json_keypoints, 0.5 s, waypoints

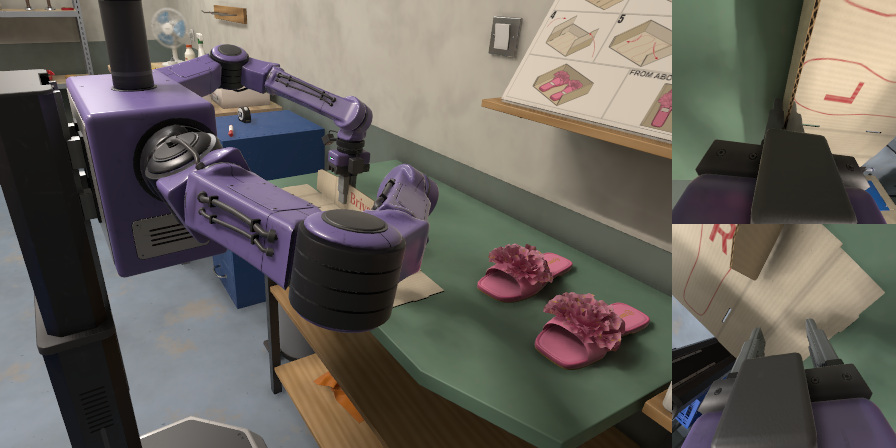R 383 -226 870, 8 42 -90, 74 -64 -23, 60. L 529 121 859, -7 0 -100, -100 5 7, 6. Base. Camera -77 -839 1335, 46 77 -44, 86 -51 2
{"right": {"points": [372.6, -276.8, 977.9, 353.3, -200.3, 878.9, 412.2, -251.4, 860.4]}, "left": {"points": [537.0, 120.4, 979.1, 515.9, 121.3, 860.2, 542.4, 120.0, 858.5]}, "base": [0.0, 0.0, 0.000]}

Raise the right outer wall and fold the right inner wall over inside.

{"right": {"points": [264.7, -400.7, 939.5, 270.8, -301.1, 861.7, 273.0, -368.0, 817.6]}, "left": {"points": [536.8, 120.5, 973.1, 519.4, 121.3, 854.0, 539.3, 120.3, 852.7]}}
